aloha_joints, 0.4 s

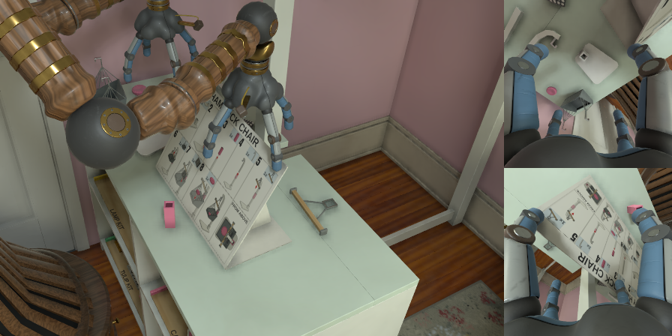R joints 73 48 -91 103 48 -98 -62, 601 -382 270, 0 0 -100, 0 100 0, 195, tips 0 -110 179, 109 0 179, 0 109 179, -109 0 179. L joints -79 41 90 100 -41 -97 73, 585 55 232, 0 0 -100, 0 -100 0, 186, tips 0 103 181, 102 0 181, 0 -103 181, -102 0 181. Torso joints 613. Base. Camera 33 -1217 1038, 43 63 -65, 84 -53 5
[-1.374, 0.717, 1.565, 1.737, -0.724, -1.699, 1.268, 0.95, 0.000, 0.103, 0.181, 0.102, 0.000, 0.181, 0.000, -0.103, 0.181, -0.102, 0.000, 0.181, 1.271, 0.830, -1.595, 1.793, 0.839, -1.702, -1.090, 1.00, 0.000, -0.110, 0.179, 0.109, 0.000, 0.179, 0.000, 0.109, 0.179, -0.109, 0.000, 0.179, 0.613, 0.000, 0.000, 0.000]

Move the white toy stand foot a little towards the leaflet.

[-1.374, 0.717, 1.565, 1.738, -0.724, -1.699, 1.268, 0.66, 0.000, 0.064, 0.188, 0.079, 0.000, 0.185, 0.000, -0.080, 0.185, -0.079, 0.000, 0.185, 1.271, 0.830, -1.595, 1.793, 0.839, -1.702, -1.090, 1.00, 0.000, -0.110, 0.179, 0.109, 0.000, 0.179, 0.000, 0.109, 0.179, -0.109, 0.000, 0.179, 0.613, 0.000, 0.000, 0.000]
